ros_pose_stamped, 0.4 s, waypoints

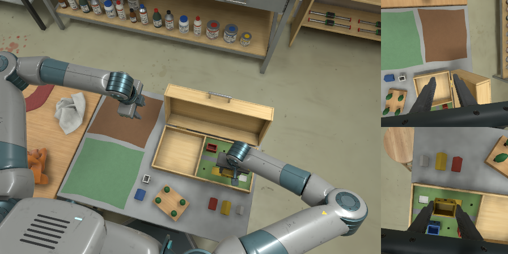R 455 -295 130, 0 1 -100, 1 100 1, 55. L 556 108 318, 19 0 -98, 98 1 19, 46. Base. Camera 137 -209 1265, 39 10 -92, 26 -97 0
right_pose: {position: {x: 0.4554, y: -0.2954, z: 0.1304}, orientation: {x: 0.005, y: 1.000, z: 0.003, w: 0.000}}
right_gripper: {position: 0.0552}
left_pose: {position: {x: 0.5561, y: 0.1082, z: 0.3185}, orientation: {x: 0.700, y: 0.707, z: 0.067, w: 0.070}}
left_gripper: {position: 0.0457}
base: {forward: 0.0000, left: 0.0000, turn_left: 0.000}

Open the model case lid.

right_pose: {position: {x: 0.4735, y: -0.2572, z: 0.1044}, orientation: {x: 0.005, y: 1.000, z: 0.004, w: 0.001}}
right_gripper: {position: 0.0505}
left_pose: {position: {x: 0.5189, y: 0.2078, z: 0.2809}, orientation: {x: 0.703, y: 0.710, z: 0.025, w: 0.029}}
left_gripper: {position: 0.0487}
base: {forward: 0.0001, left: 0.0001, turn_left: 0.000}
